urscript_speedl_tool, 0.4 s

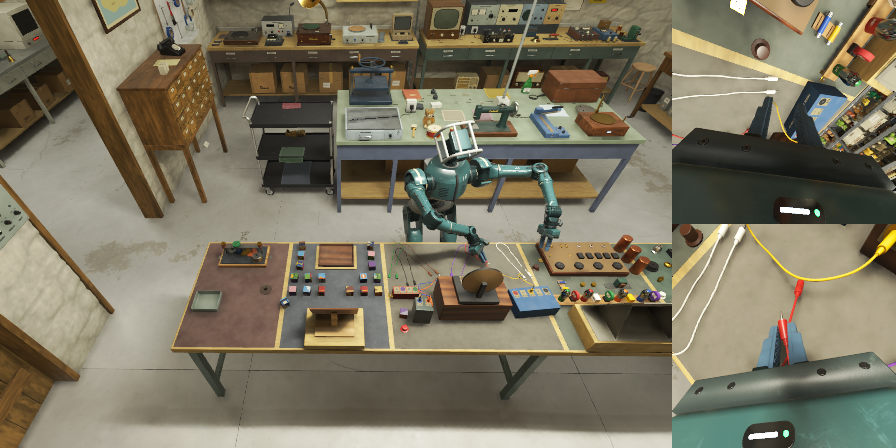R 850 1648 1337, 51 77 -39, -61 0 -79, 12. L 1142 1517 1317, -7 90 -43, 23 -40 -89, 31. Base. Camera 2500, -1 71 71, 100 2 0

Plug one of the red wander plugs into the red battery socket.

speedl(in_tool([-0.066, -0.038, -0.056, 0.00, 0.00, 0.00]), a=5) # right
rq_move(255) # right
speedl(in_tool([0.000, 0.000, 0.000, 0.00, 0.00, 0.00]), a=5) # left
rq_move(182) # left
set_base([0.000, 0.000, 0.000])
